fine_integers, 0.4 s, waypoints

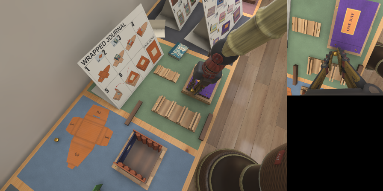R 607 -73 80, 13 -1 -99, -91 -40 -12, 16. Base. Camera 551 351 747, 29 -34 -89, -79 -61 -3
60662,-7318,7980,-25658,16878,-1764,1551,0,0,0

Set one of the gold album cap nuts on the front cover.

54473,-9930,8043,-30234,8581,-155,1244,0,-11,0
